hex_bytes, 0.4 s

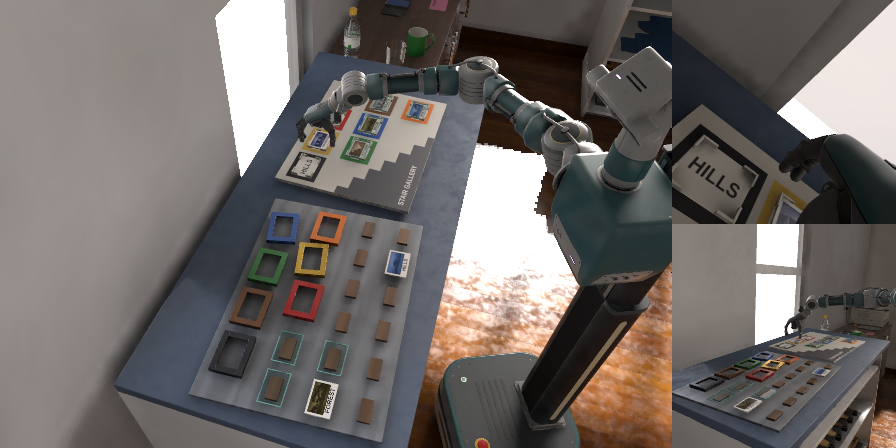R -42 1072 1272, 1 100 2, -95 0 31, 76, tips 15 1 125, 23 93 126, 6 92 126, -10 40 66, -22 39 60. Base. Camera 1144, 1 75 66, 100 -1 0

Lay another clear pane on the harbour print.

CB56DA7DE7F87FB7E4341800800800800800800800800800800800800800800800800800800
